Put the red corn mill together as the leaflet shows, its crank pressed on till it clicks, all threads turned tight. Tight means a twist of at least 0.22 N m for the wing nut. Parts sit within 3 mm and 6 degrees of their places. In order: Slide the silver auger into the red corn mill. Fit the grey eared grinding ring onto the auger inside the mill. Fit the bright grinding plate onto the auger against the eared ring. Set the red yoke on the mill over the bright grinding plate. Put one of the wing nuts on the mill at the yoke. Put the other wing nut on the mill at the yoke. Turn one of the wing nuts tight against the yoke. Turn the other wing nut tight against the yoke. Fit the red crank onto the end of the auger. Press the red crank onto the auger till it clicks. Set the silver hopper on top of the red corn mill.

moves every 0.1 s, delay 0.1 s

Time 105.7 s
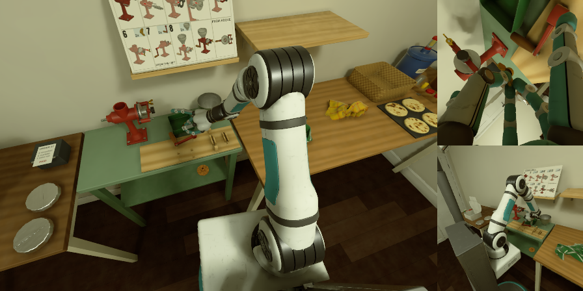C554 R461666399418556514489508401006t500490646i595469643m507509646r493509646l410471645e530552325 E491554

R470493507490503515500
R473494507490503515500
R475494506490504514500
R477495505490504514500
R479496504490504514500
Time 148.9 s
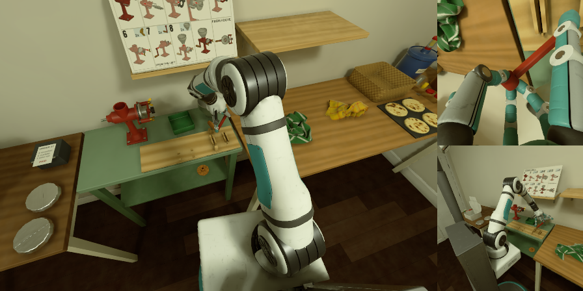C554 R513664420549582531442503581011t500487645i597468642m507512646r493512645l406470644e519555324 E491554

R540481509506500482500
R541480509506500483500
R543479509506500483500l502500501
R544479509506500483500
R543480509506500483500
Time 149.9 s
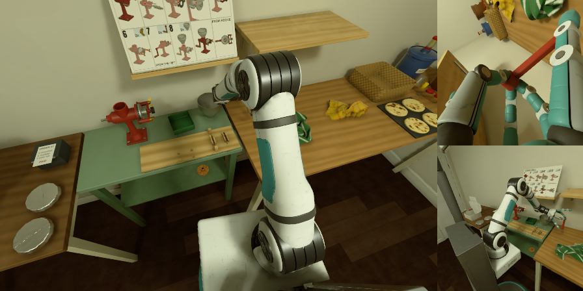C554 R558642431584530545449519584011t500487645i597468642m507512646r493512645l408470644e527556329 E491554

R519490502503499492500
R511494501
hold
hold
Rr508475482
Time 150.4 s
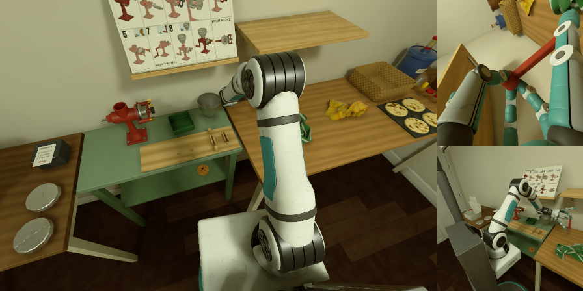C554 R566638433587518547450521584011t500487645i597468642m507512646r493512645l408470644e529557331 E491554

hold
hold
E506501
E524503
E552506
Rm490472479r507475483 E583509
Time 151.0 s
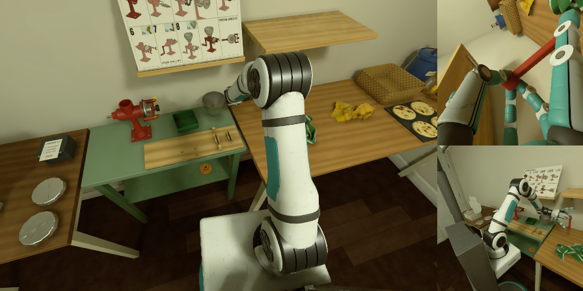C554 R577638430589518542455521587011t500487645i597468642m507512646r493512645l408470644e535557329 E494554

E612512
E635514
E651516
E659517
E658517
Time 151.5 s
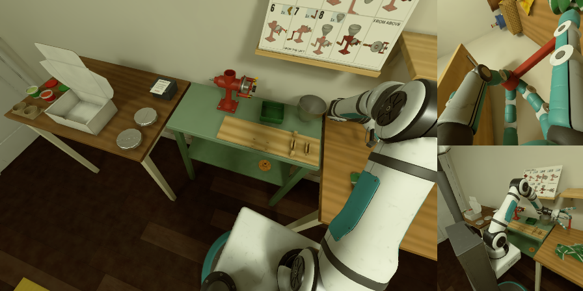C558 R683637342596518478518521596011t500487645i597468642m507512646r493512645l408470644e587556289 E532558

E648516
R500499498t500527480m491471478r506475483 E631515
E606512
E576508
E544505
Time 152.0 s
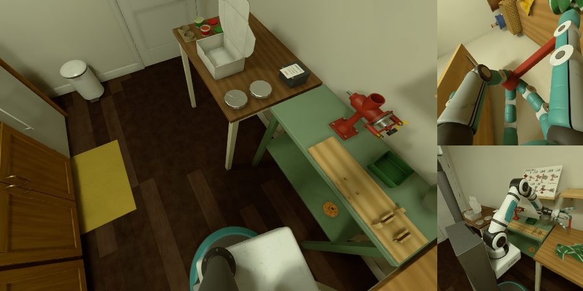C563 R709635194556518419578521559011t500487645i597468642m507512646r493512645l408470644e603555219 E574563

hold
hold
hold
hold
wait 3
Rm491471478r505474484 B500503500
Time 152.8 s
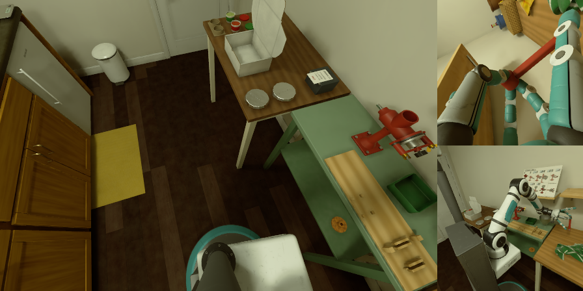C564 R703635172547518414584521550011t500487645i597468642m507512646r493512645l408470644e600555209 E580564

B499507500
B498511500
B497515500
B496520500
B495524501
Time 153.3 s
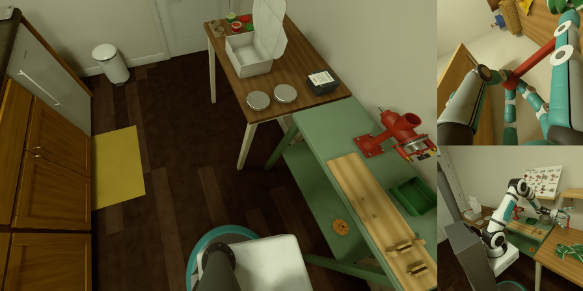C564 R703635172547518414584521550011t500486645i597468642m507511646r492512645l408470644e600555209 E580564

B495528501
B495532500
B494536500
B493540501
B492543501
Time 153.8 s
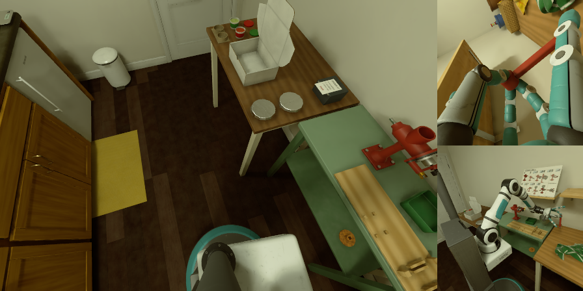C564 R703635172547518414584521550011t500486645i597468642m507511646r492512645l408470644e600555209 E580564

B491546501
Rm492470478r504474483 B491549501
B491552500
B490554500
B489556501
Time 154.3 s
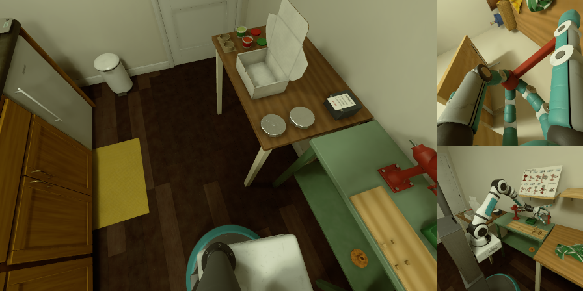C564 R703635172547518414584521550011t500486645i597468642m507511646r492511645l408470644e600555209 E580564

B489558501
B489560501
B489562501
B489563501
B489564501
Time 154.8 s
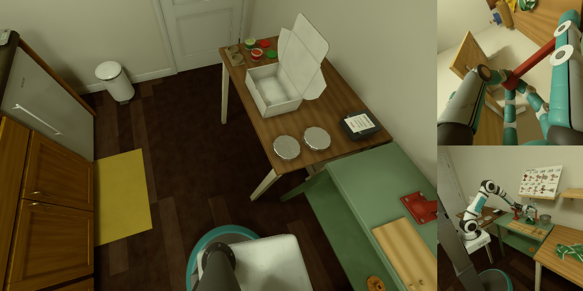C564 R703635172547518414584521550011t500486645i597468642m507511646r492511645l408470644e600555209 E580564

B488565501
B488565501
B488565501
B488564501
Rm493470478r504475484 B489564501
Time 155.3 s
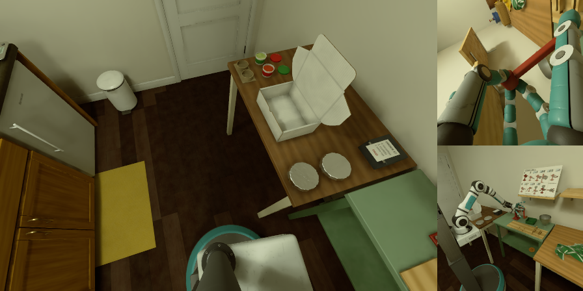C564 R703635172547518414584521550011t500486645i597468642m507511646r492511645l408470644e600555209 E580564

B489563501
B489562501
B489560501
B489558500
B490556500
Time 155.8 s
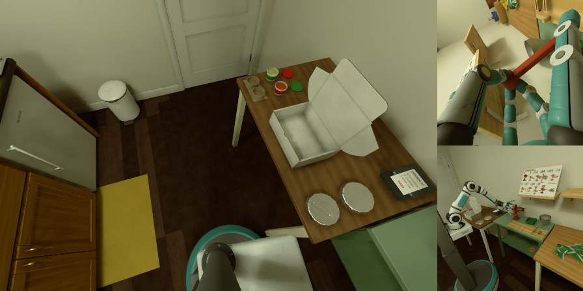C564 R703635172547518414584521550011t500486645i597468642m507511646r492511645l408470644e600555208 E580564

B490554501
B490551501
B491548501
B492546501
B493543501
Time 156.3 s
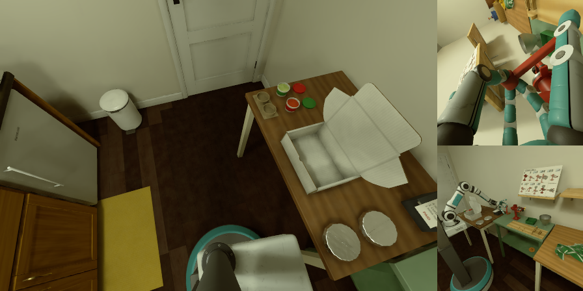C564 R703635172547518414584521550011t500486645i597468642m507511646r492511645l408470644e601555208 E580564

B493539500
B494535500
B494531500
B495527501
B496523501
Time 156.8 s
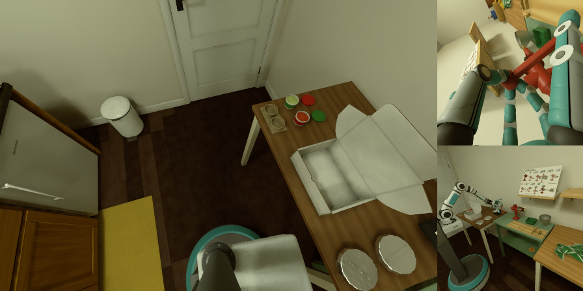C564 R703635172547518414584521550011t500486645i597468642m507511646r492511645l408470644e601555208 E580564

B497519500
B497515500
Rt500527481m494470478r503475485 B498511500
B499506500
hold
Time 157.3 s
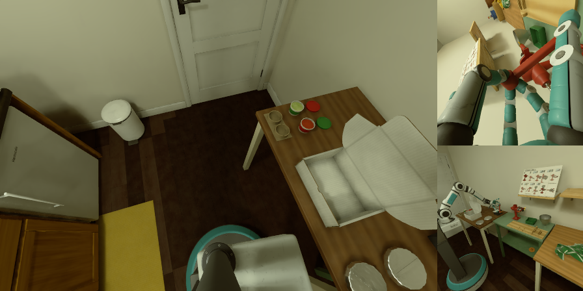C564 R703635172547518414584521550011t500486645i597468642m508511646r492511645l408470644e601555208 E580564

hold
hold
hold
hold
hold
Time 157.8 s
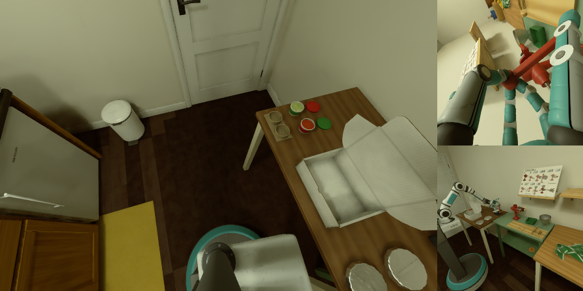C564 R703635172547518414584521550011t500486646i597468642m508511646r492511645l408470644e600555209 E580564

hold
E497499
E484495
E462489
E435482
E407474
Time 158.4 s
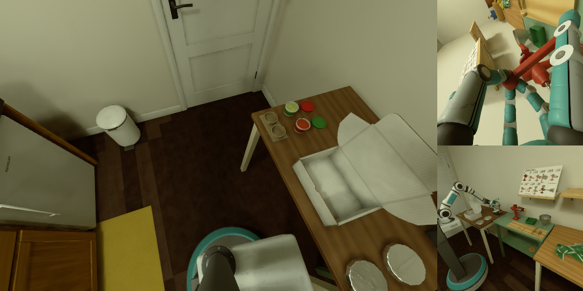C563 R707635184552518417581521555011t500486646i597468642m508511646r492511645l408470644e602555214 E577563

E382467
Rm494470478r502475485 E360461
E344457
E335454
E331453
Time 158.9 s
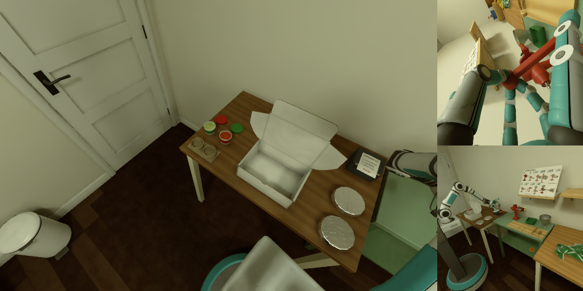C552 R696638315592518465531521593011t500486646i597468642m508511646r492511645l408470644e594558276 E540552

E334453
E343456
E358460
E378466
E403473
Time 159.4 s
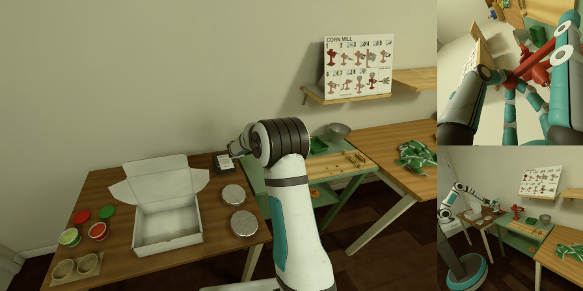C538 R560643432585518549448521582011t500486646i597468642m508511646r492511645l408470644e526562329 E489538

E432481
E461489
hold
hold
hold
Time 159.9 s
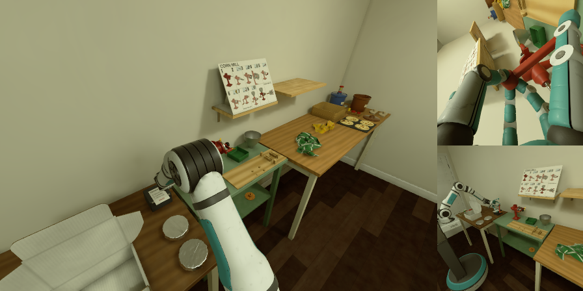C532 R483645439562518577421521558011t500486646i597468642m508511646r492511645l408470644e489565330 E468532

hold
hold
hold
R501503501498500502500
R500508502495501505500
R500512503492502507500
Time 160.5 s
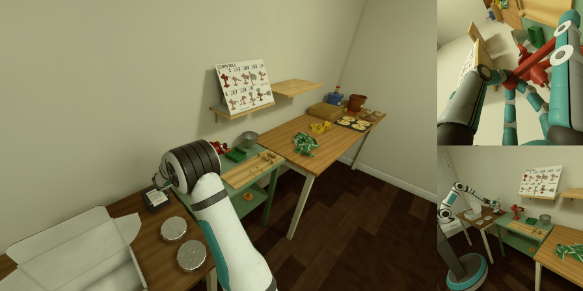C532 R482646439561521577421521557011t500486646i597468642m508511646r492511645l408470644e489565330 E468532

R500513504491502509500
R500515505489502511500m495469478r501475485
R500515506488501512500
R500516505487501512500
R500516505487501513500
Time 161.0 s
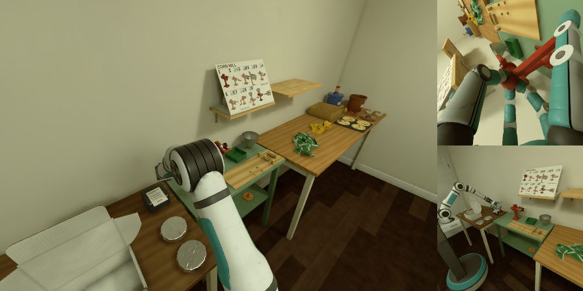C532 R481656442557547568419518556011t500486646i597468642m508511646r492511645l408470644e490565332 E468532

R500516505487502513500
R500515505487501513500
R501516505488501513500
R501517505488501513500
R500518505487501513500
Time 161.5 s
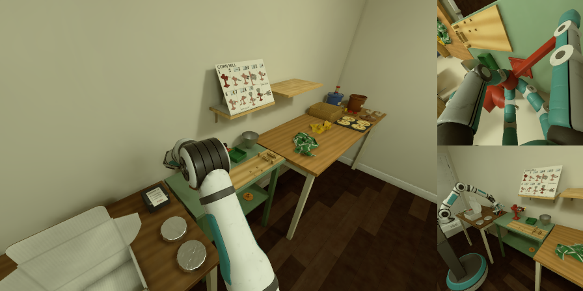C532 R480667444544574551417511555012t500486646i597468642m508511646r492511645l408470644e494566336 E468532

R500518505487502513500
R501517506488502513500
R501517506488502513500
R501517505487502513500
R501518504487502513500
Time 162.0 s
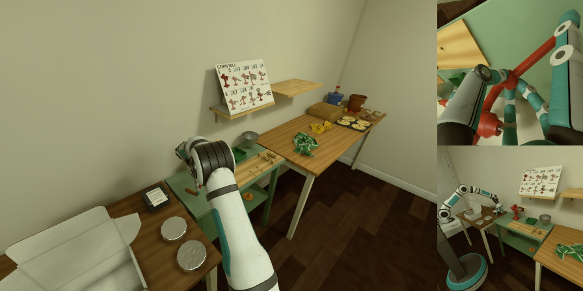C532 R479678447526592530417505556011t500486646i597468642m508511646r492511645l408470644e498573343 E468532

R501517504488501513500
R501516504489501513500
R501515504490501513500
R501516503491500513500
R502517502492500511500
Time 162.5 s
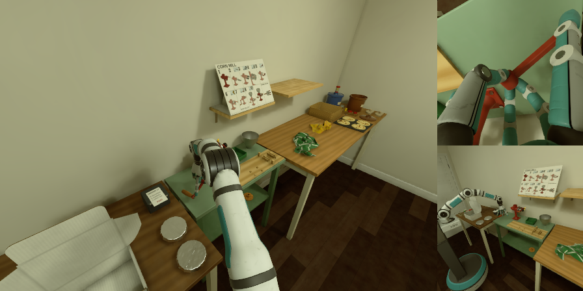C532 R478688449503600508418498557011t500486646i597468642m508511646r492511645l408470644e503584353 E468532

R502518502494500508500
R501518501497500505500
R500517499
R501513499500500501500
R501509499
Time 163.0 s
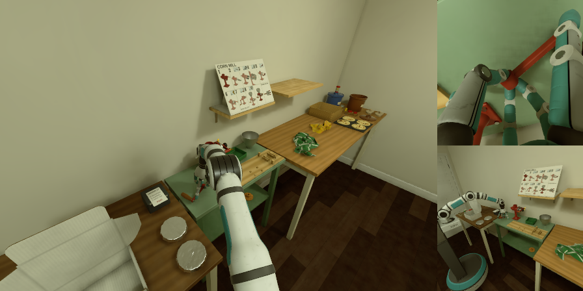C532 R478698450493600501418494558011t500486646i597468642m508511646r492511645l408470644e506593358 E468532

R501507499
R500507498
R500508499
R500508499
R500507499
